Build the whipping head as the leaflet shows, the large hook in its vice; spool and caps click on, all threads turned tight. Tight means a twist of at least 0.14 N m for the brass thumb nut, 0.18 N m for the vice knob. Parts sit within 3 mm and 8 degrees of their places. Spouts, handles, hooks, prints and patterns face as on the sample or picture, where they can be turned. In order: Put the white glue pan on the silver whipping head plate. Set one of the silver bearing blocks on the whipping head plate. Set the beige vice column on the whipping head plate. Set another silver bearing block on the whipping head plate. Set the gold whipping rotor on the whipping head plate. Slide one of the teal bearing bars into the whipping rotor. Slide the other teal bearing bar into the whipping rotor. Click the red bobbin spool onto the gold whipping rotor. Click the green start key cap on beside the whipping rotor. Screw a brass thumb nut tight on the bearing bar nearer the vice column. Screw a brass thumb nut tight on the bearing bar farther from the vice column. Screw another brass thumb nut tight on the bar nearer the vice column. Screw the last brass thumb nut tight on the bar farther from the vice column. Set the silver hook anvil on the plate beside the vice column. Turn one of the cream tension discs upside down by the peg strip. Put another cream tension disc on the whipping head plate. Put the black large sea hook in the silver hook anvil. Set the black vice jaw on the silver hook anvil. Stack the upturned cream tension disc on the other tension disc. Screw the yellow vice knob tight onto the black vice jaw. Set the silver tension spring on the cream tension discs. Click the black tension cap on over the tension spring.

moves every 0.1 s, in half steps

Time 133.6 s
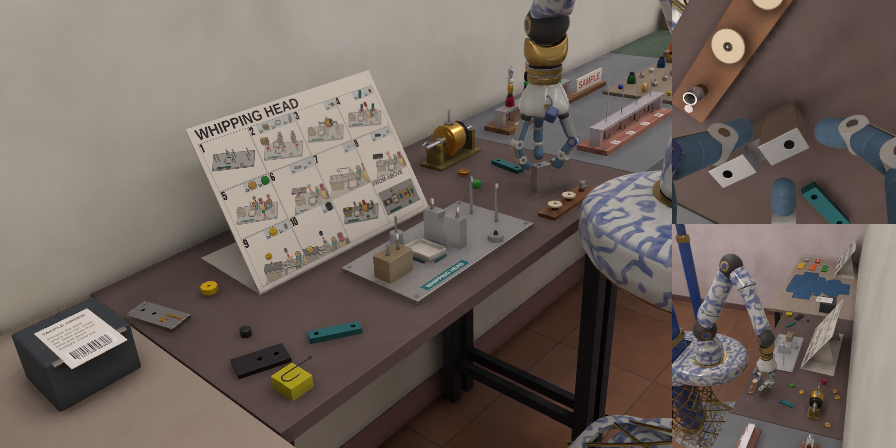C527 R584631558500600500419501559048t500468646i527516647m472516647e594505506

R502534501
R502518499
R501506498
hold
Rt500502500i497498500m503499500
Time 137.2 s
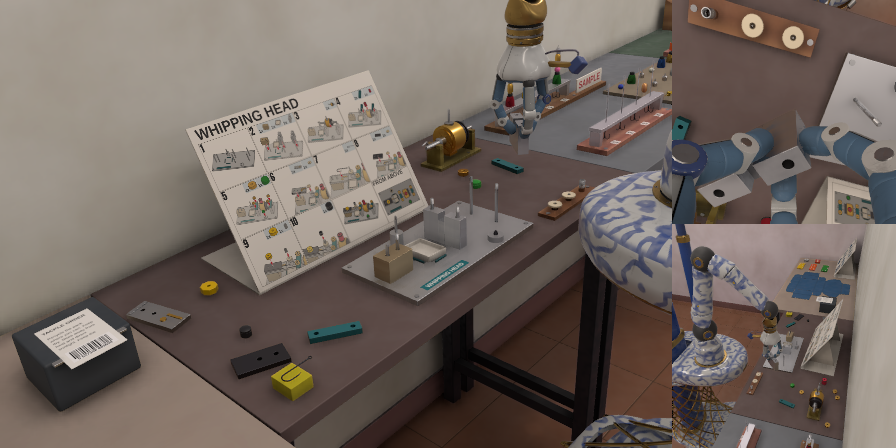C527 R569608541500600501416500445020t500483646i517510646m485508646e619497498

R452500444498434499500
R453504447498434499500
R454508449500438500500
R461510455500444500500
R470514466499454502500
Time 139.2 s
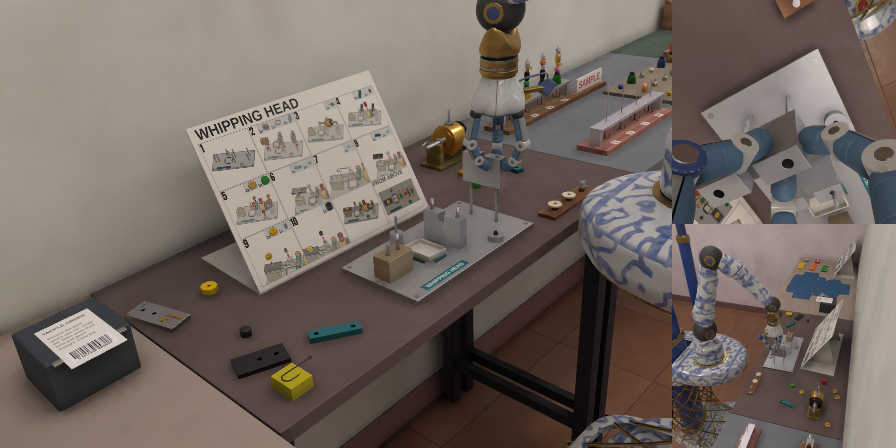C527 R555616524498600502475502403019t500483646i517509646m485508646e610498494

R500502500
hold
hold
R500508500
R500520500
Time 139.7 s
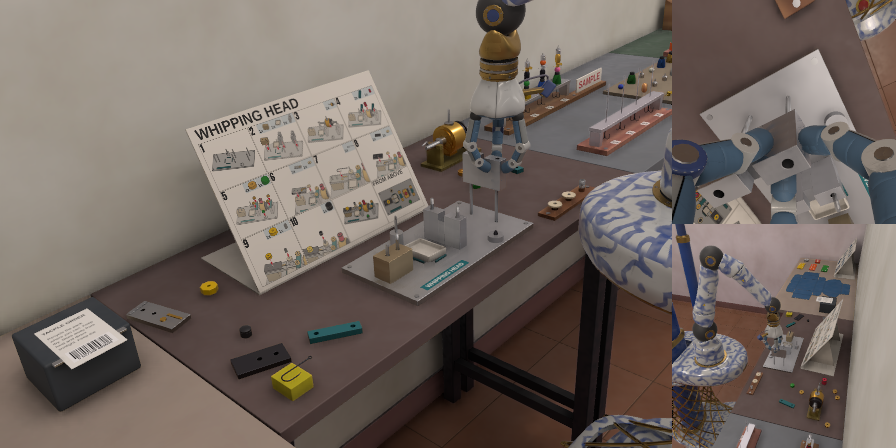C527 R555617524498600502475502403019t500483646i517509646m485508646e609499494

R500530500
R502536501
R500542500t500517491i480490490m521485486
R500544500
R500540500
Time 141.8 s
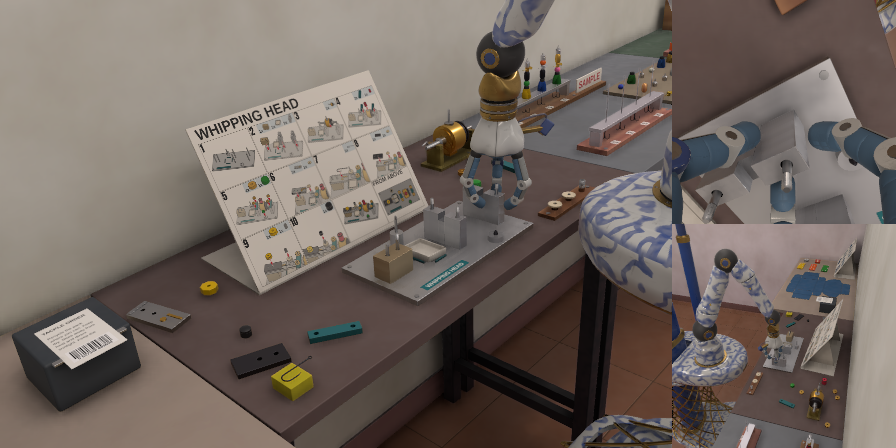C527 R555632524498600502475501403039t500473646i524514646m476513646e595503495

Rm498502501
hold
hold
R500480500
R501458502t500497500i502502500m498502500
R499436516501506498500t500491500i507505500m493504500
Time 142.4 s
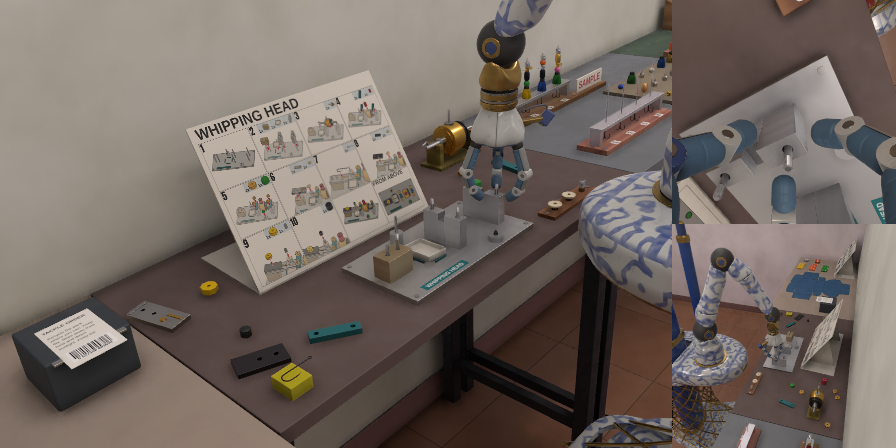C527 R555627524498600502475501403044t500470646i526515647m474515647e599502494

R498428535501512498500t500486500i512507500m488507500
R496440565501518496500t500483500i515508500m485508500
R496458594501520496500t500483500i516509500m484509499
R494480608501520496500t500483500i516509500m484509499e457516519
R493490612502520499500t500483500i516509500m484509500
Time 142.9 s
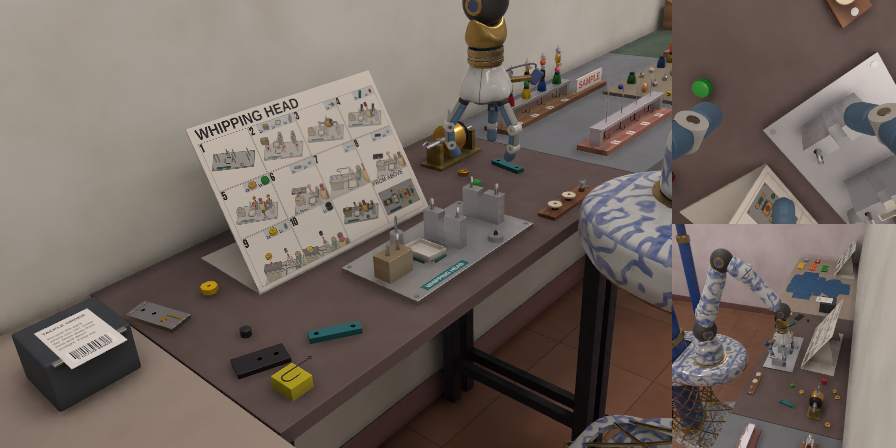C527 R554615545501600503460503409095t500444647i548528647m452527647e601501498

R493496612505520497500t500482500i516509500m484509500
R492500614503520497500t500485500i514508500m486508500
R492502614502520499500t500490500
R494500613504520499500
R494500613504522499500t500499500
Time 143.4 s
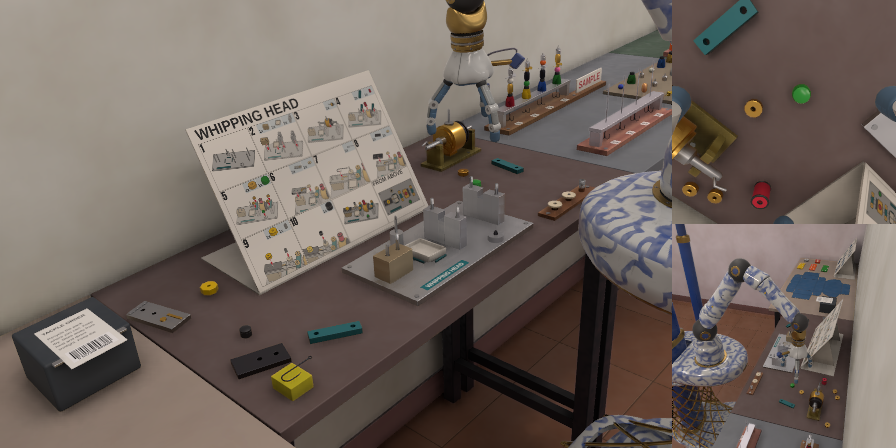C527 R552615575504600504444506417132t500425647i564537647m436537647e586510510

R493500612505522497500
R492502614505520497500e457556563
R495502611504520499500e465560565
R494506600504518499500
R495512588504516499500
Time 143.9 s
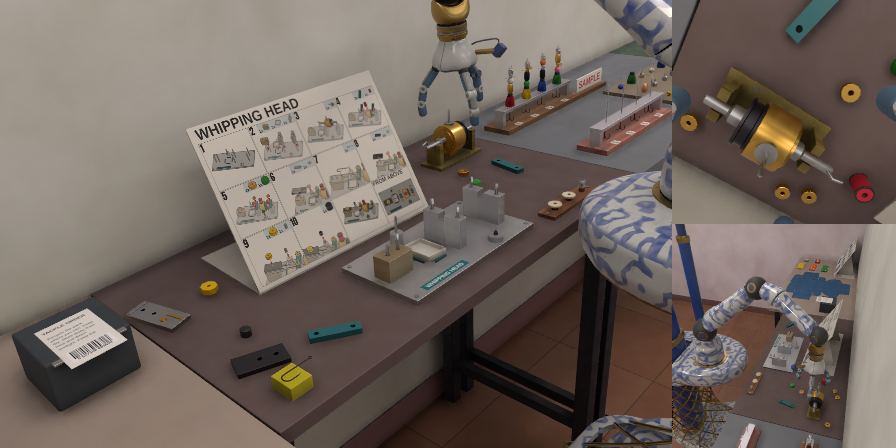C527 R550616603507600506430509429132t500426647i564537647m436537647e577525527

R496518563504512501500
R497520539504508501500
R499512516502504501500
hold
R500500500
hold
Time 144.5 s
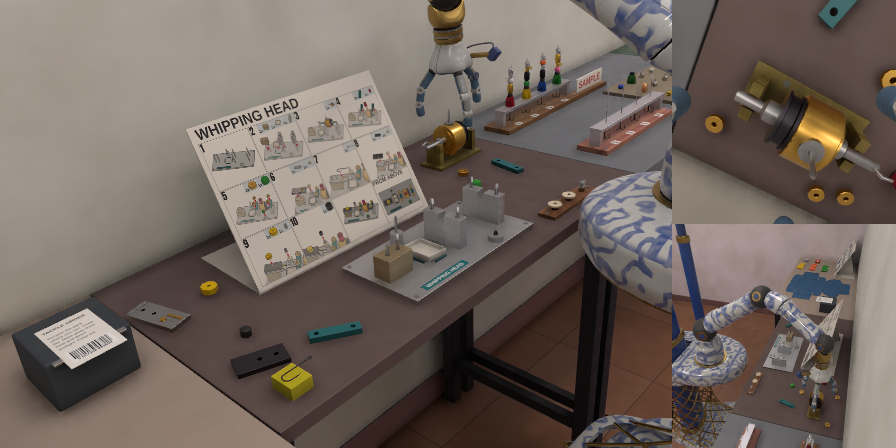C527 R550619610507600506427510433132t500426647i564537647m436537647e575532534

R498502499
R500516500
R501536498500498500500
R499554498500496500500
R499562498500494500500
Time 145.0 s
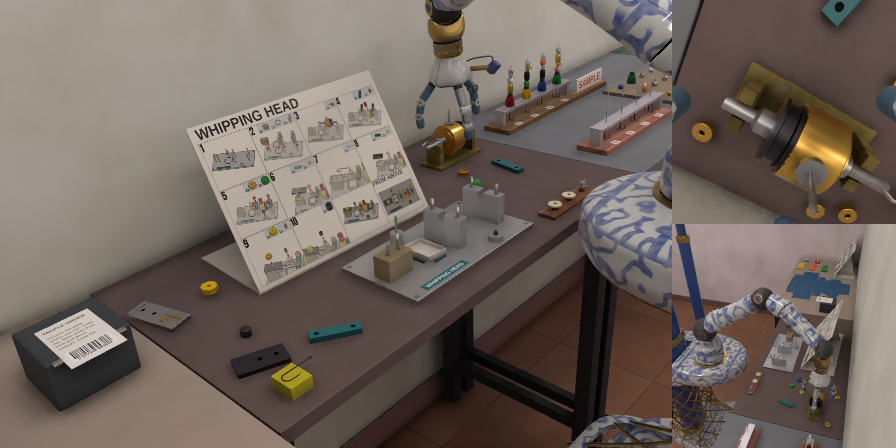C527 R550628610507600506428510431132t500426647i564537647m436537647e574535535

R501554498
R501538498
R501518498
hold
R500500500
Rt500504500i499499500m502499500
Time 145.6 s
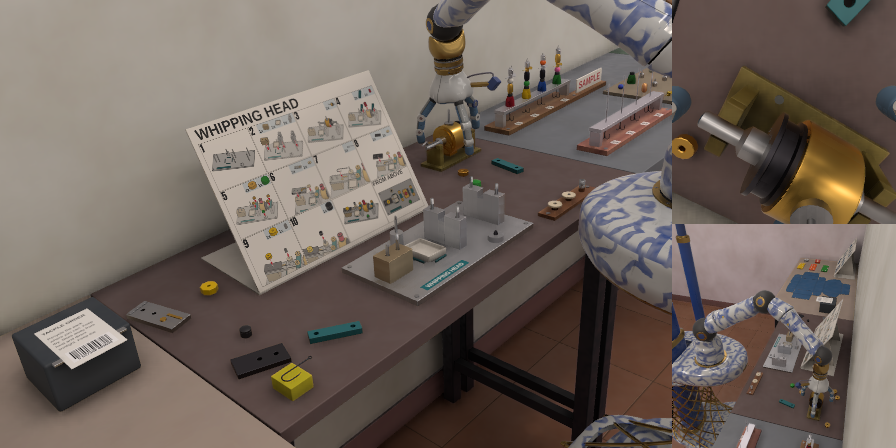C527 R550635609507600507429510430132t500426647i564537647m436537647e573538537

Rt500506500i497498500m504498500
hold
Rt500503500i497499500m504498500
Ri497499499m504498500
Rt500501500i497499499m504498500
Rt500502500i497498500m504498500
Rt500503500i496497500m504498500
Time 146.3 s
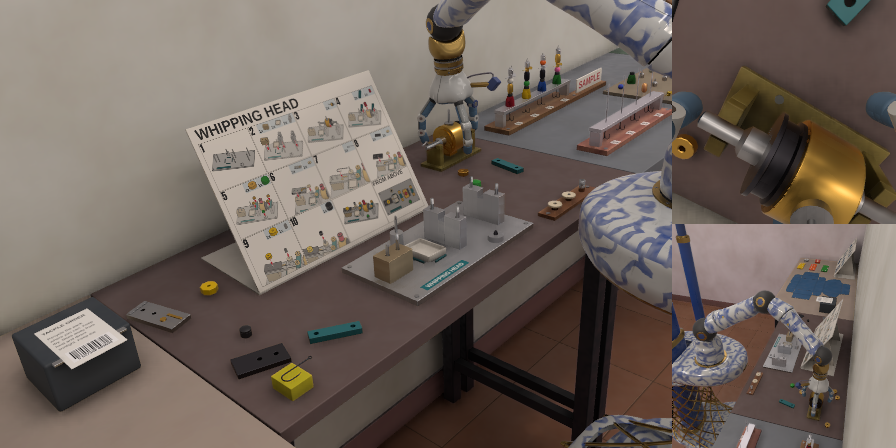C527 R550635609507600507429510430115t500434647i558533647m444532647e573538537

Rt500503500i496497500m504498500
Rt500503500i496498500m504498500
Rt500503500i496498500m504498500
Rt500503500i496498500m504498500
Rt500498500i496498500m504498500
Ri496498500m504497500
Rt500498500i496497500m504497500
Ri496497500m504497500
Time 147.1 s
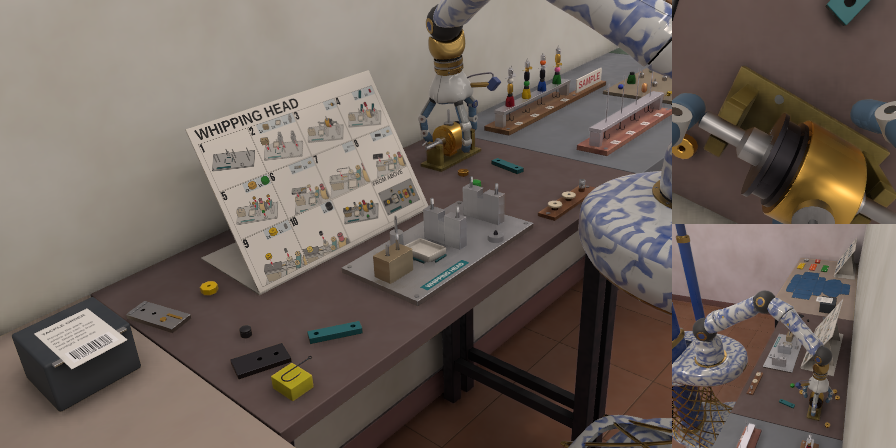C527 R550635609507600507429510430100t500435647i548528647m453527647e573538537

Ri496497500m504498500
Ri495498500m504498500
Ri495498500m504498500
Ri495498500m504498500
Ri496497500m504497500
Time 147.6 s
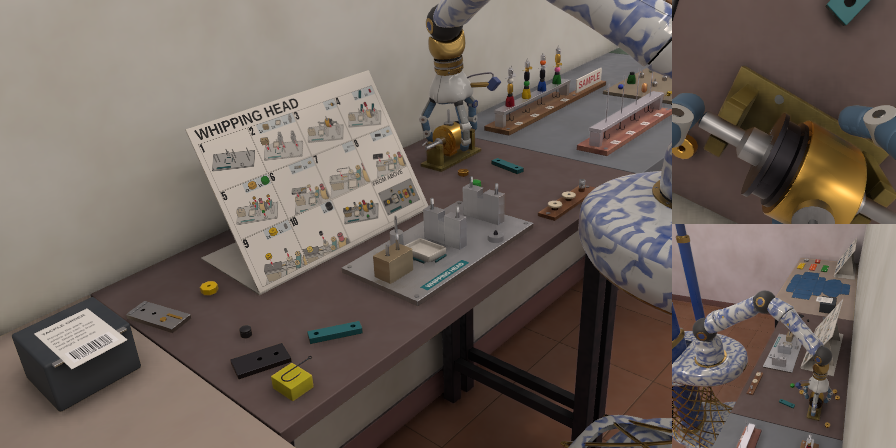C527 R550635609507600507429510430091t500435647i541524647m459524647e573538537

Ri496497500m504497500
Ri496497500m504497500
Ri496498500m505498500
Ri496498500m505498500
Ri496498500m501500500
Rt500503500i499500500m501500500
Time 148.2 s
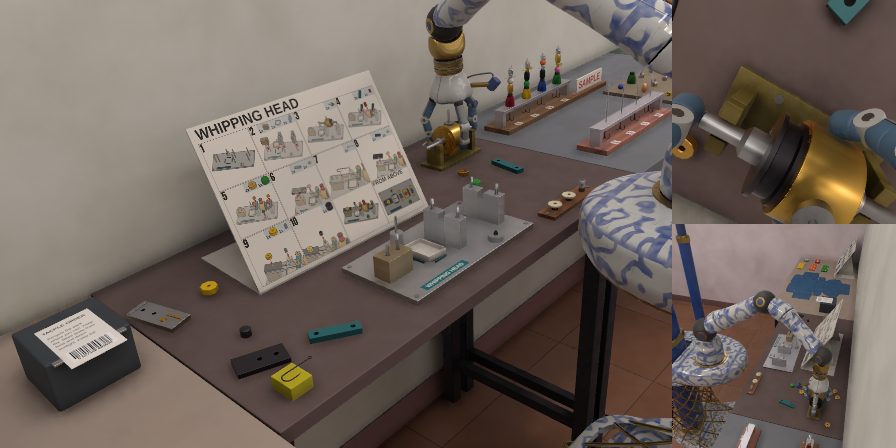C527 R550635609507600507429510430083t500435647i536521647m463521647e573538537

Rt500513500i493496498m508496498
Rt500521499i483490495m518490495
Rt500528498i473485490m528484490
Rt500525498i471484489m530483488
Rt500522498i471484488
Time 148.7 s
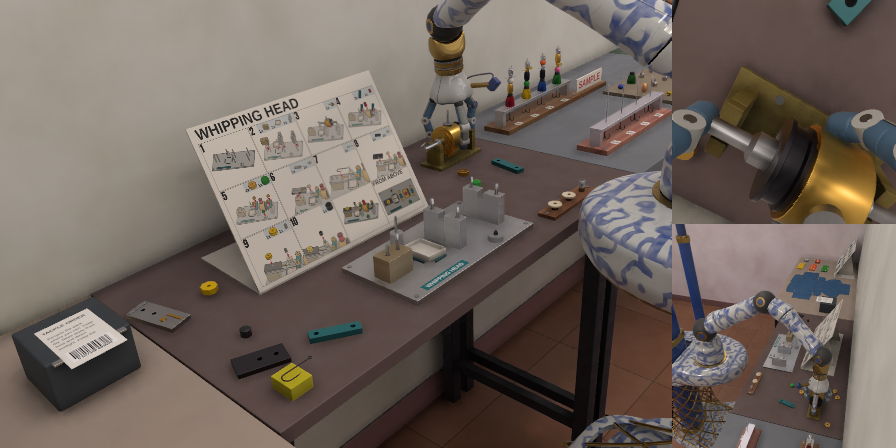C527 R550635609508599507429510430073t500445646i534520646m466519646e573538537

Rm529485488
Ri471484488
Rm529486488
hold
Ri470485488
R498496499
R498494499i470486488m530487488
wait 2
R501488498
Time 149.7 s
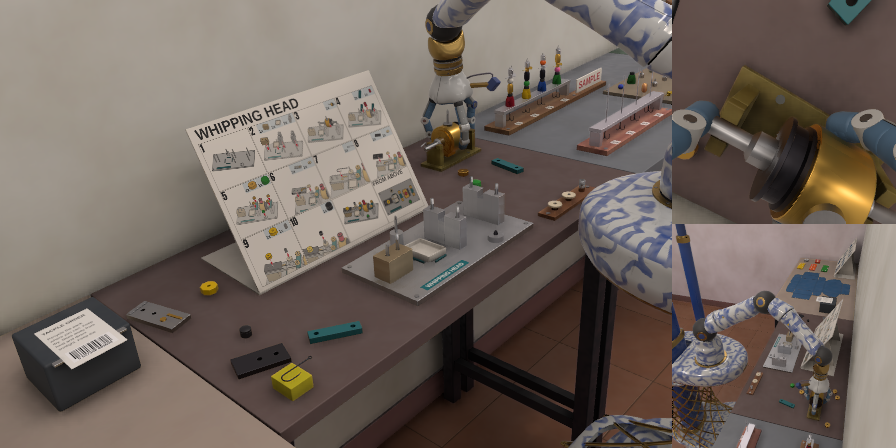C527 R550635610508599507429510430073t500445646i535520646m466519646e572538537

R501482498e498492491
R499472498i469487488m530488488
R499466498
R502462501i470487489m531488488
R502460501
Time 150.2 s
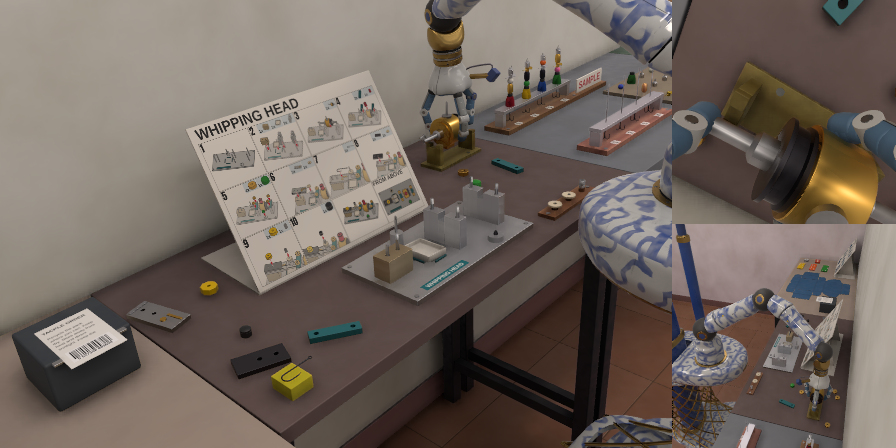C527 R549629609508599507429510430073t500446646i535521646m466521646e573535535

R502472501
R501486498
Ri469487488m530487488
hold
hold
R500494500499498502500t500519498i469488488m530488489
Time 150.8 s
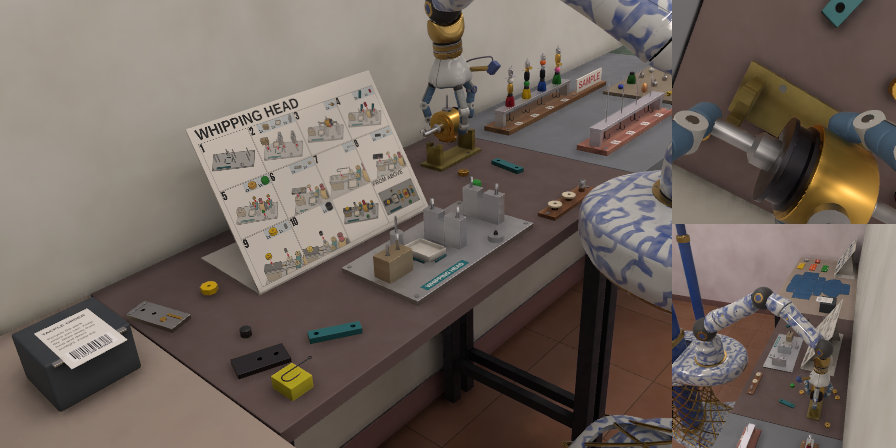C527 R549626609508599507429510430073t500446646i535521647m467521646e573534535

R501488498
R501474496
R500458492
R501442484498502499500t500517498m532487487
R498434462
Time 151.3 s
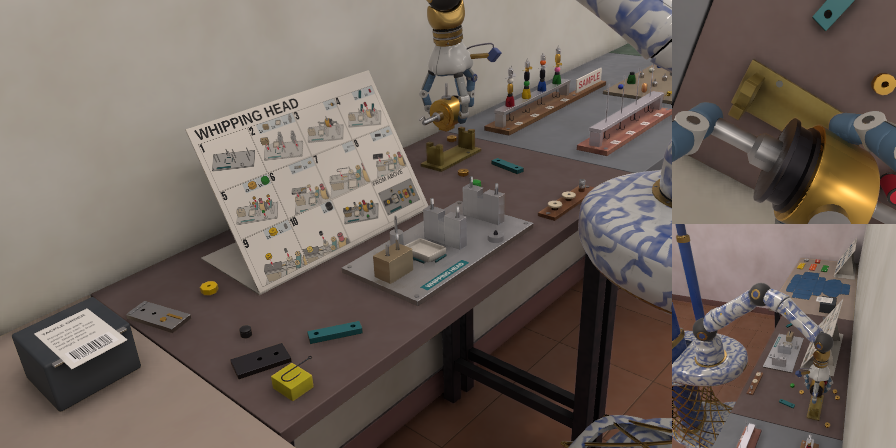C527 R549618607508599507429510430073t500447646i535522647m466522647e575530532

R496436434
R495448409i469488489m531488488e511444424
R494466392e513448418
R492484383496502499500e518452422
R493492381
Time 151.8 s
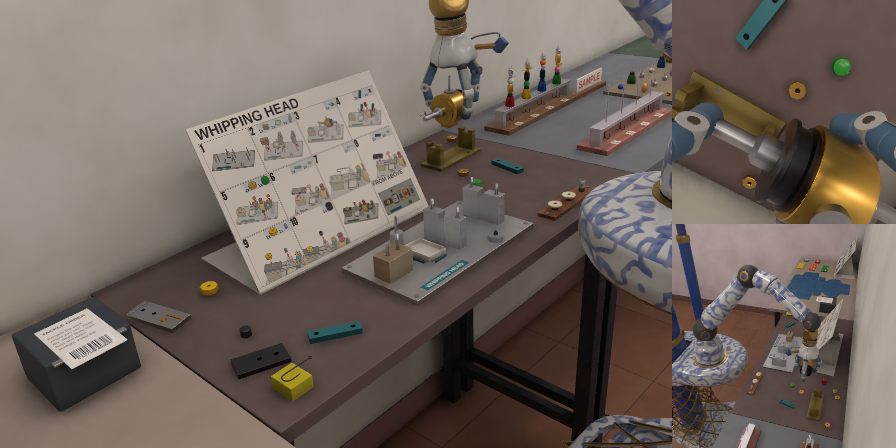C527 R548609582508599506428510431074t500447646i535523647m467522647e579517514

R494496384
R494496384496500499500t500516498i467488487m531488488
R493496381
R493496381496500499500t500515499i468489488m531489488
R495496382e534478447
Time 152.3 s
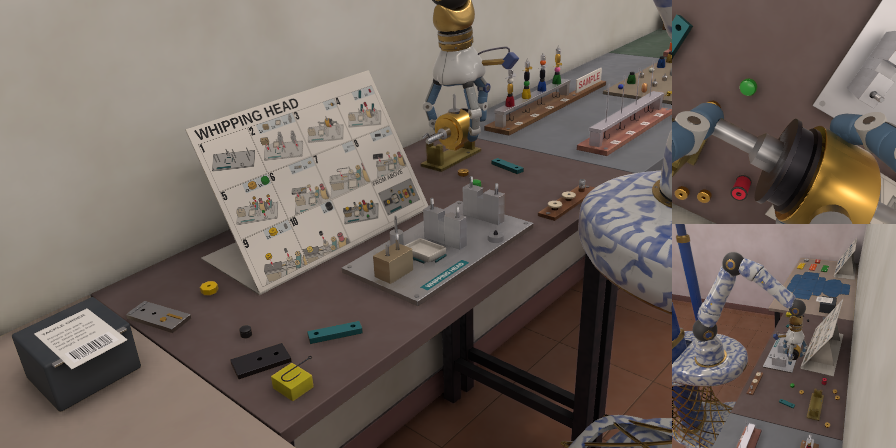C527 R546609551509599505428510431074t500448646i535523647m466523647e588507498

R494498384496502499500e531482451
R493510388e526486462
R493524396e515494469
R495538415496500499500e498502477
R496550441e482512484
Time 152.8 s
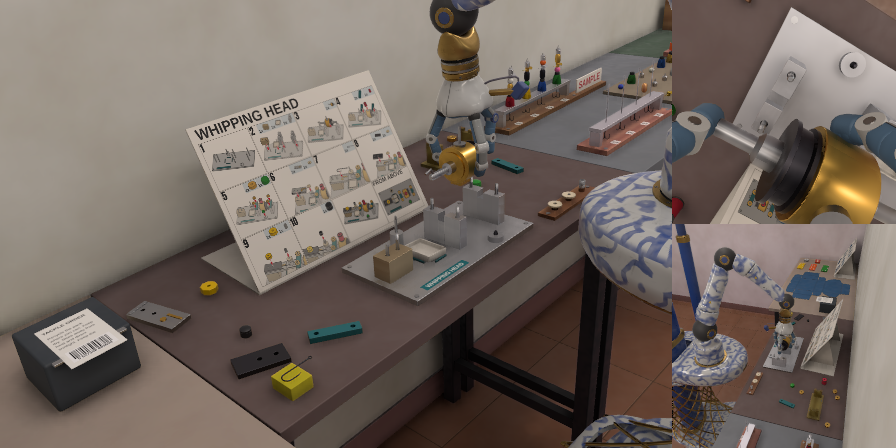C527 R545616525510599504428510431074t500448646i535523647m466523647e593504487

R499550468
R500538485t500513499m532489488
R500522494
hold
R500498500
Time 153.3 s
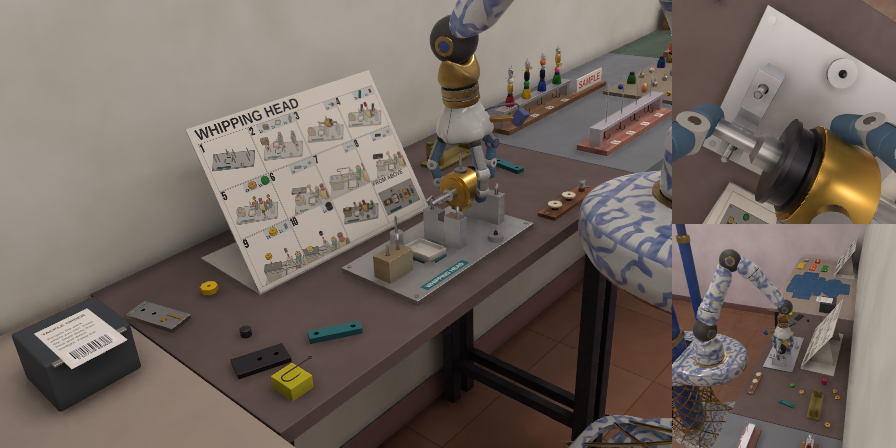C527 R545624522510599504428510431074t500448646i535523647m466523647e588507485

hold
Ri467489488m532490488
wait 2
R502498501
R502502501
R502506501
R502506501t501512499i467490488
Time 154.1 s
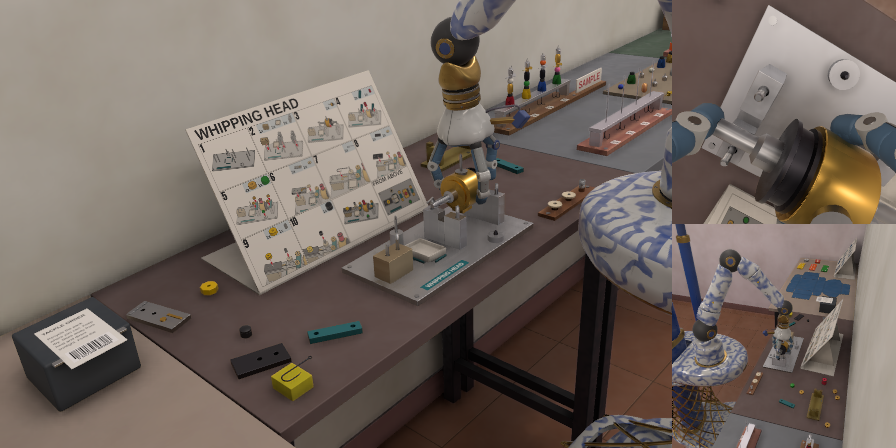C527 R545626523510599504428510431074t500448646i535524647m466523647e587508485

R502506501
R502504499
R501504498
R501504498
R500504500499500502500
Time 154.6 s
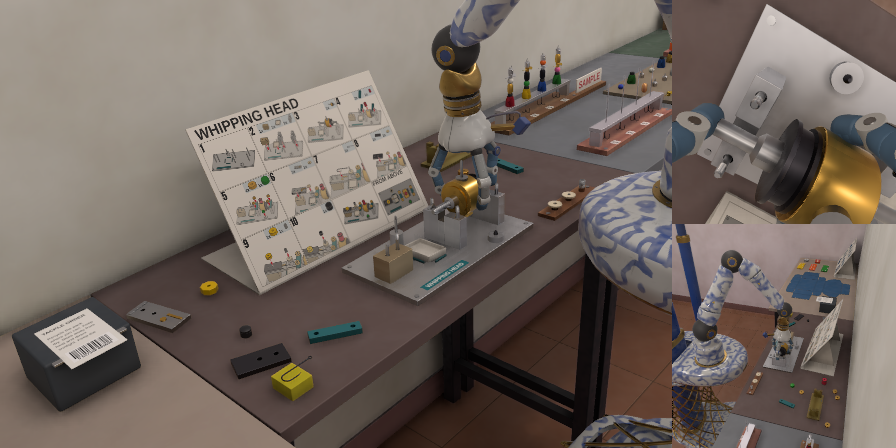C527 R545628522510599504428510431074t500448646i534524647m466523647e586509486

R502504501
R502506501
R500506500
R500504500
R500504500
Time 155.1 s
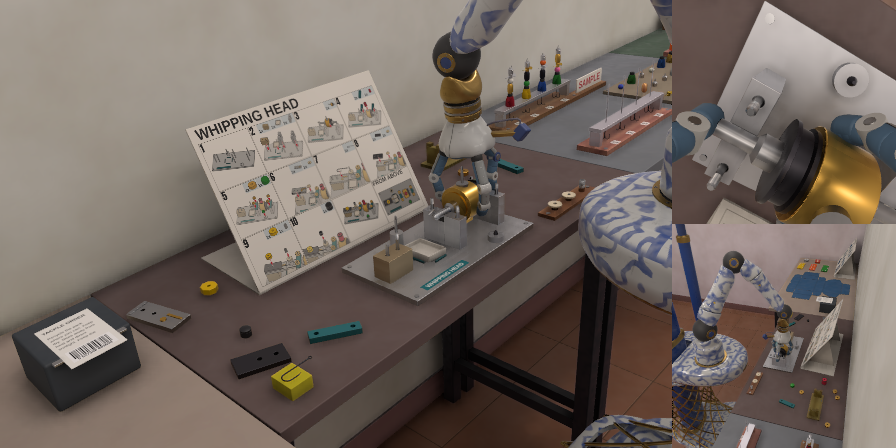C527 R545631523510599504428510431074t500448646i534524647m466523647e584510486

R500506500
R500506500
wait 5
R500496500
hold
hold
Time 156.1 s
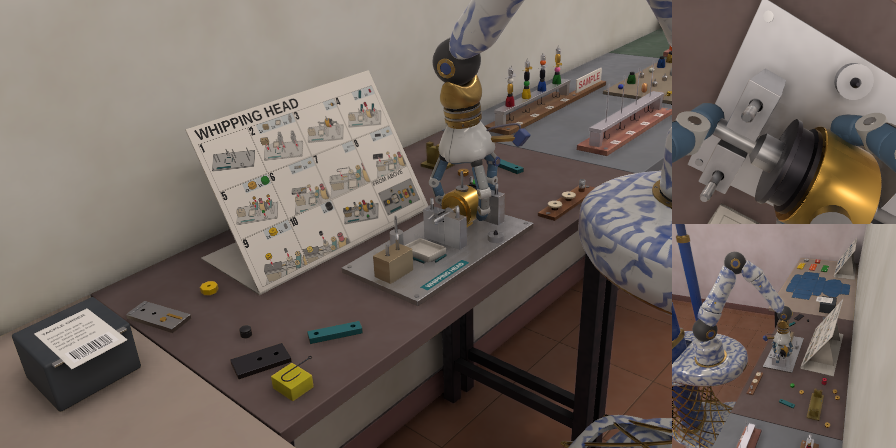C527 R545633523510599504428510431074t500448646i534524647m466523647e583511486

hold
R502500501t500506500i483494496m517494496
Rt500499500i499500500m501500500
Ri501500500m499500500
Rt500498500i501501500m499501500
Rt500498500i501501500m499501500
Rt500497500i501501500m499501500
Rt500492500i512505500m489506500
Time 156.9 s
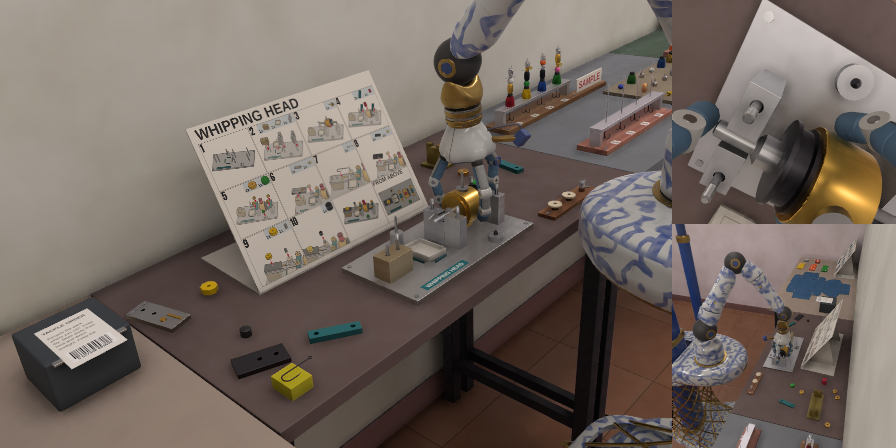C527 R545633523510599503428509431082t500444646i538525647m463525647e583511486

Rt500488500i517507500m482508500
Rt500484500i519508499m480509499
Rt500488500i515507499m484507499
Rt500493500
Rt500498500
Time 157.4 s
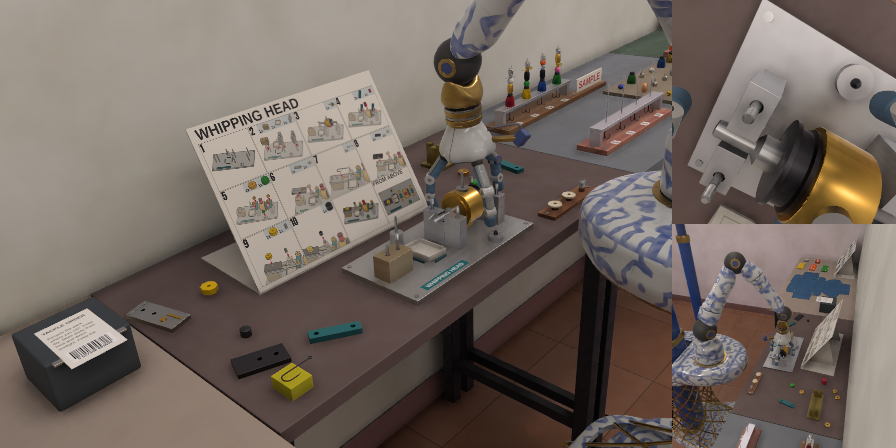C527 R545633523510599503428509431127t500426647i560535647m439536646e583511486

Rt500502500
Rt500503500i501500500
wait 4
R500480500
R501460498
R500436494
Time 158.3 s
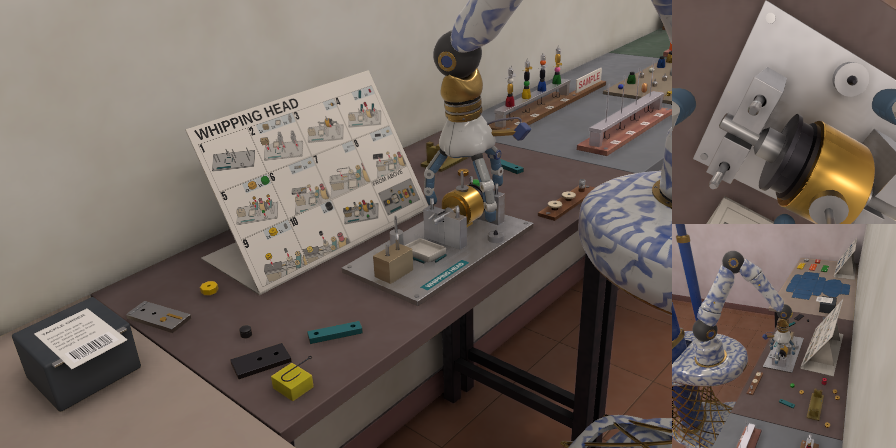C527 R545629523509599503428509431126t500429647i561536647m439536646e586509486

R494428486
R478444454e531484478
R462472422e509500463
R452492401
R454502401500498500500t500502500i497498500m503498500
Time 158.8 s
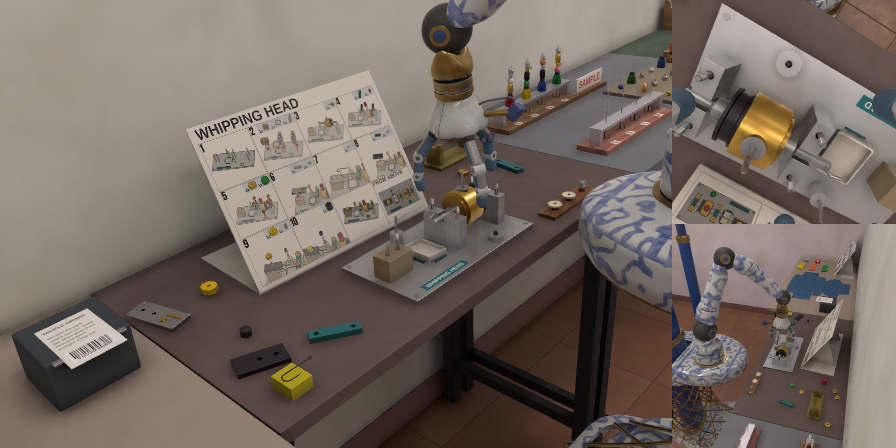C527 R539618508510599504428509431126t500429647i561536647m439536646e592506480

R454506406500494500500t500508500i493496500m508495500
R453506409498486501500t500511500i489494500m511493500
R449506410495474503500t500510500i489494500m511493500
R444506413493462502500t500507500i489494500m511494500e475522470
R436506413493456502500t500505500i489494500m511494500
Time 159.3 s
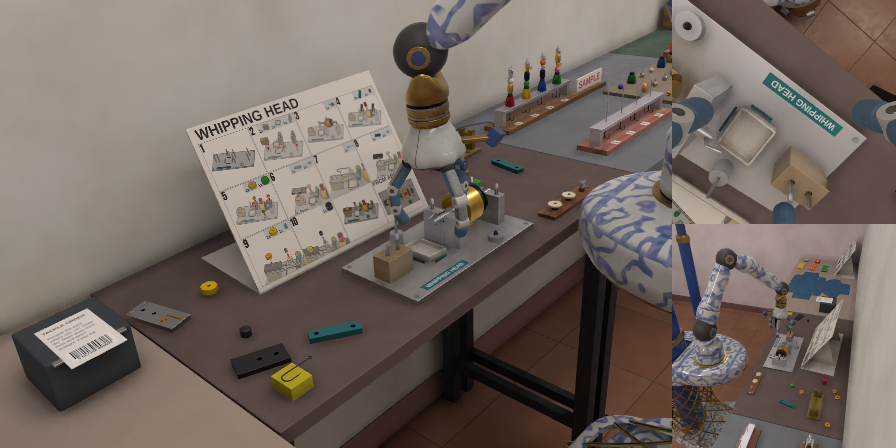C527 R526620484508600503441508420097t500441647i548528646m452528646e587511471

R430508417494456505500t500505500i490494500m511494500
R424506424494456505500t500507500i490494500m511494500
R419506429494456505500t500508500i490494500m510494500
R413508433494456505500t500509500i490494500m509494500
R411510439494456505500t500511500i496497500m504497500e447558483
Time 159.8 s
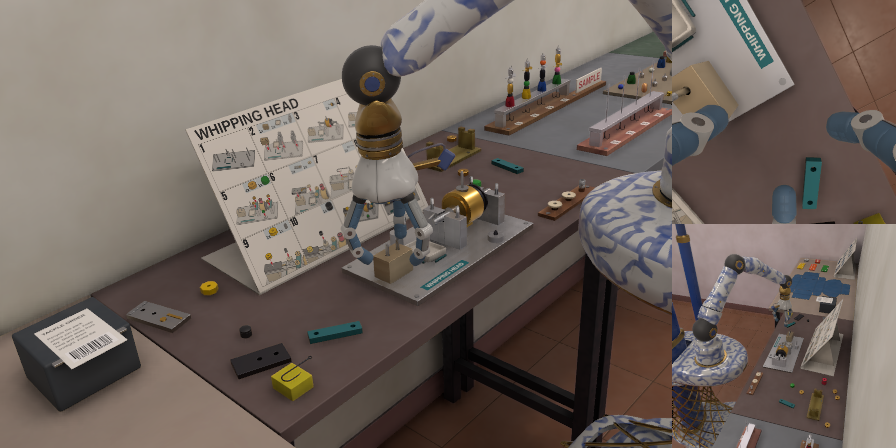C527 R506622464505600502477503403067t500452647i533519647m468519646e575522466

R411518441496456507500t500512500i496497500m504498500
R417532443496456507500t500512500i497498500
R432546455496460505500t500504499i491495498m508495498
R449556469496466505500t500502500i499499500m501499500
R470552483496474505500t500504499i496498499m504498499
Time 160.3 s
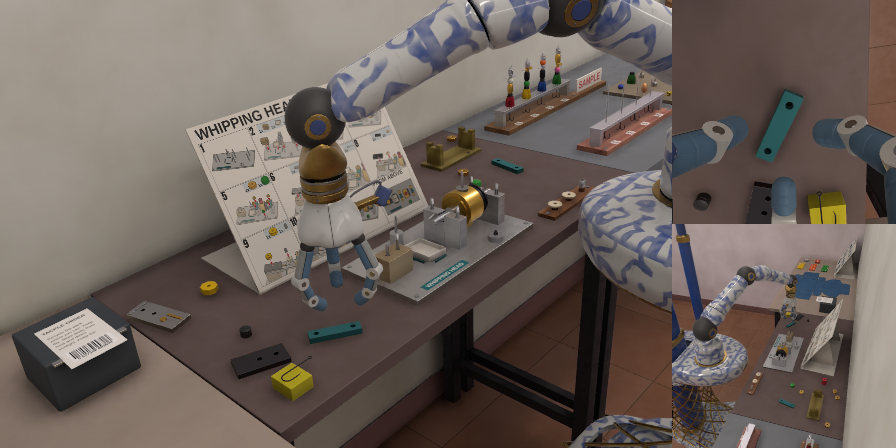C527 R487631450502600501514500401047t500464646i526515646m474515646e561540463

R487540494499482504500t500512497i490494496m510494496
R496522501499490502500t500501500i502501501m498502501
R498506501499496502500
R499500502
hold
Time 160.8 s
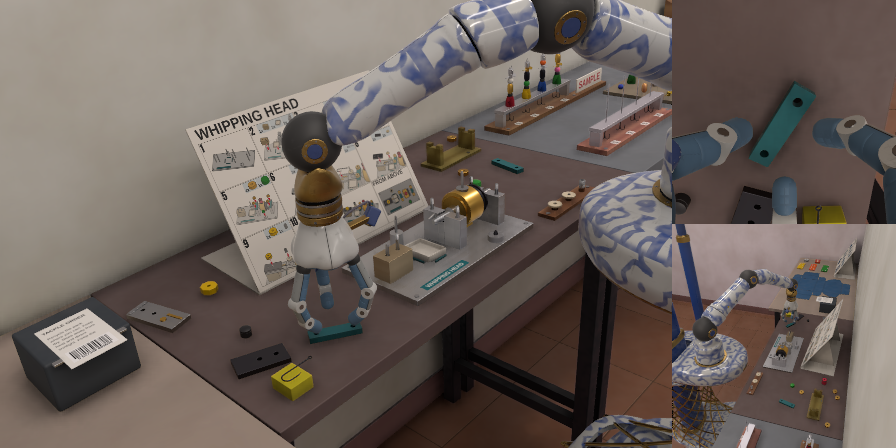C527 R485637449500600500522500403047t500467646i527515647m473516646e559543463

R502502501
R502514501m499500500
R502526499
R501530498
R501524498
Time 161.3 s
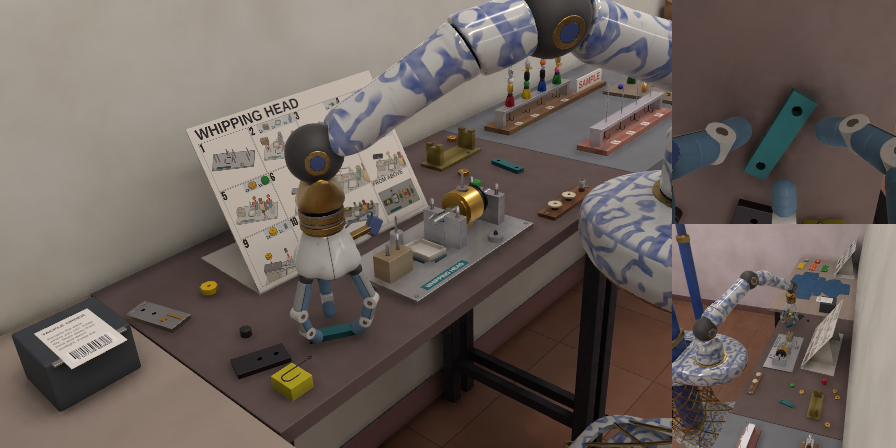C527 R485641449500600500522500403049t500467646i528516647m472517647e558545463

R500514500
hold
hold
Rt500502500i497498500m503498500
Rt500504500i495497500m504497500
Rt500504500m504497500
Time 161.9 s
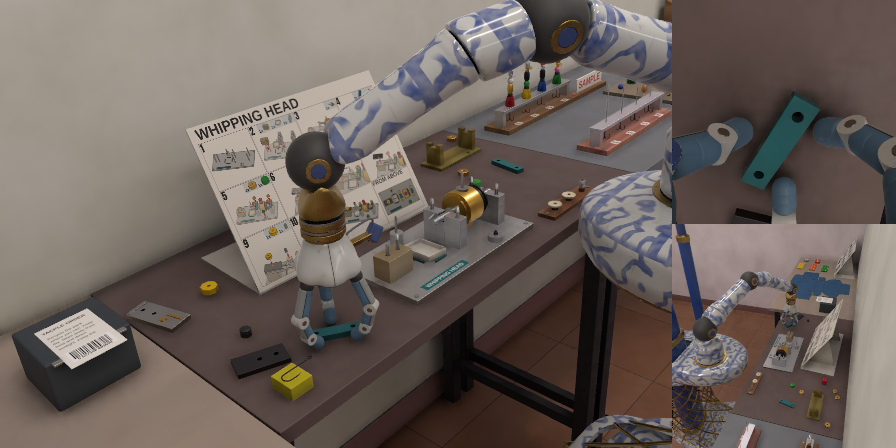C527 R485643449500600500522500403045t500469646i526515647m474515647e558546463

Rt500504500i495497500m505497500
Rt500504500i495497500m505498500
Rt500504500i495497500m505498500
Rt500504500i495497500m505498500
Rt500504501i495497500m504497500
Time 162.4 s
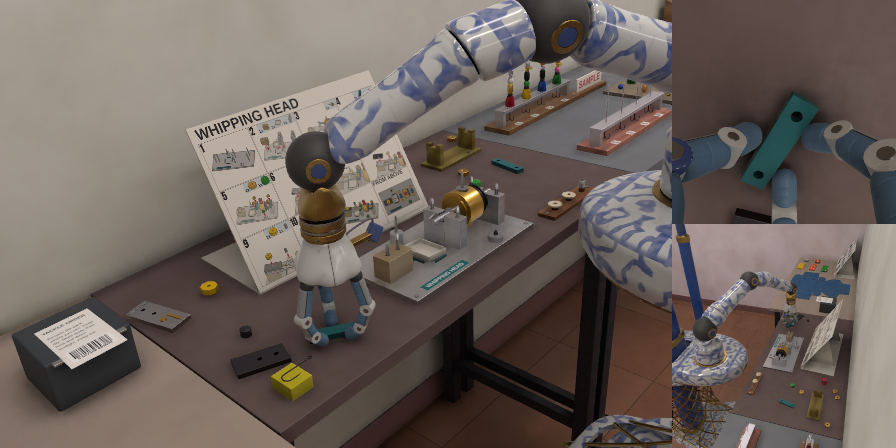C527 R485643449500600500522500403030t500475646i519511647m480512647e558546463

Rt500504501i495497500m504497500
Rt500505500i495497500m505497500
Rt500500499i499500499
Rm505496499
Rm506496499
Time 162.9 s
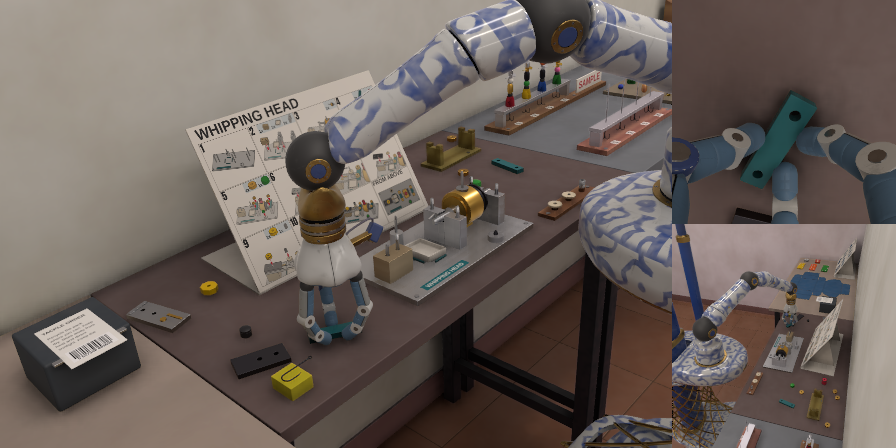C527 R485643449500600500522500403023t500476647i515510647m485509647e558546463

hold
Rm503498499
Rt500504498i496497498m504497497
Rt500507498i494496497m505495496
Rt500506498
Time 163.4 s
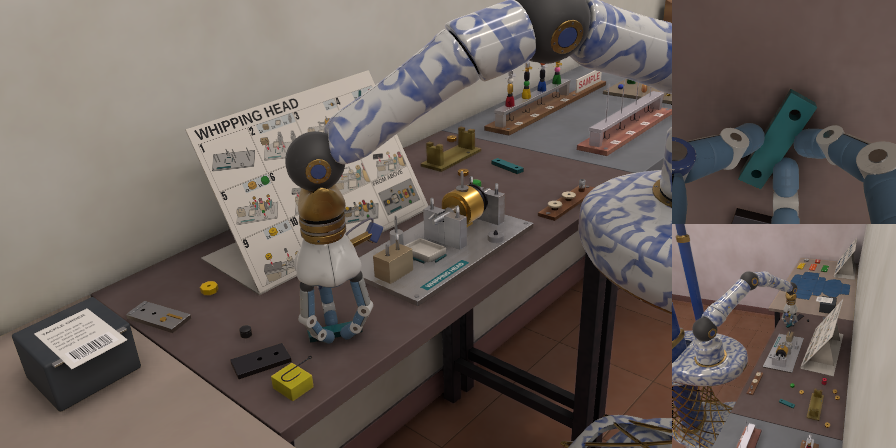C527 R485643449500600500522500403019t500476646i513508645m489508646e558546463

Rm505496497
Ri498498499
hold
R502498501m503495498
R502488501
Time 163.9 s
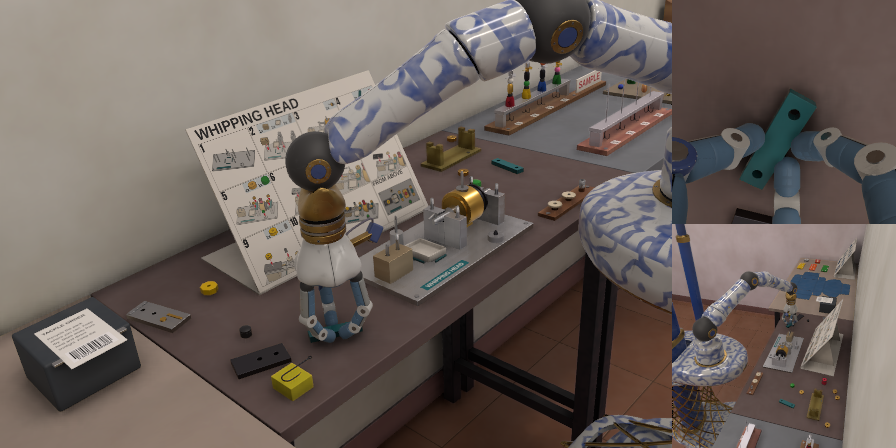C527 R485643449500600500522500403017t500477646i512508645m491508645e558546463

R505474504500502500500
R519466514500508500500
R538464526500514500500e534444499
R560468538500518500500
R576472547500522500500t500506498i499497500m502495498
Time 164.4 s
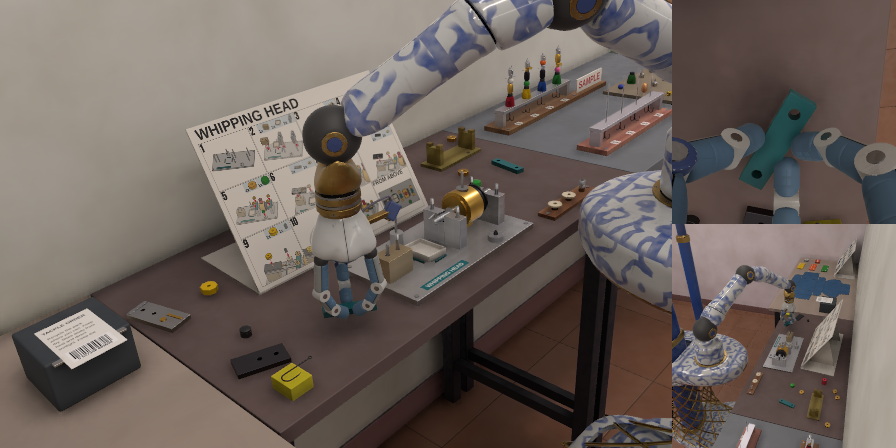C527 R493635454500600500514500401017t500477646i511508645m491508646e565535464

R586474556501526498500
R591476560501528498500
R593476560501528498500
R593478560501526498500e563440520
R593478560501526498500e563446520
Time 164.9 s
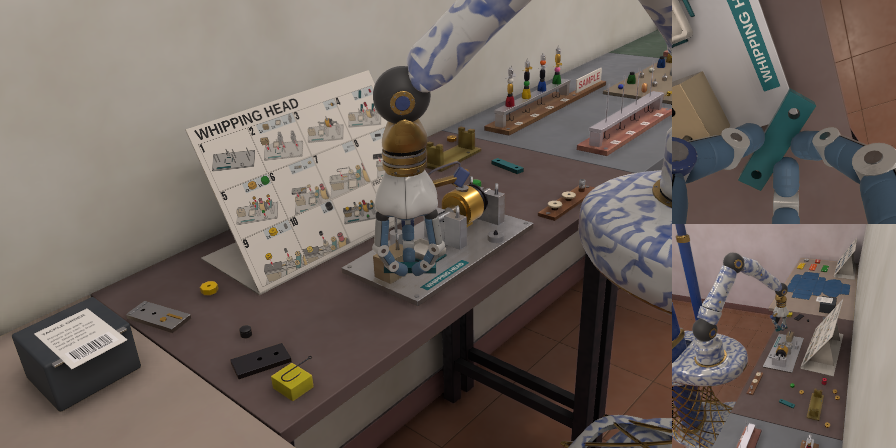C527 R516629469499600499490499401017t500476647i512507645m490507646e580516470

R593478560501528498500e564450525
R593478560501528498500
R593478560501528496500
R592478562501526496500i500497499m501494499
R590478563501526498500
